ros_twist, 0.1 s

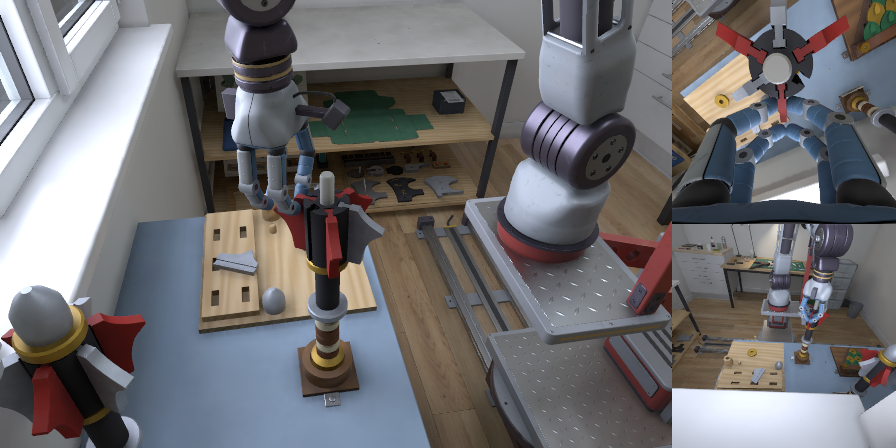R 775 130 336, -6 0 -100, 50 87 -3, 6, tips 18 -12 146, 18 10 146, -18 9 147, -18 -5 147. Base. Camera 790 617 686, -13 -77 -63, -99 16 1

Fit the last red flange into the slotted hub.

twist: {linear: {x: 0.000, y: 0.000, z: 0.009}, angular: {x: 0.00, y: 0.00, z: 0.00}}
gripper: {position: 0.006}
thumb: {thumb_x: 0.000, thumb_y: -0.010, thumb_z: 0.001}
index: {index_x: 0.000, index_y: 0.011, index_z: 0.004}
middle: {middle_x: 0.000, middle_y: 0.010, middle_z: 0.001}
ring: {ring_x: 0.000, ring_y: -0.013, ring_z: -0.003}
cmd_vel: {linear: {x: 0.000, y: 0.000}, angular: {z: 0.00}}
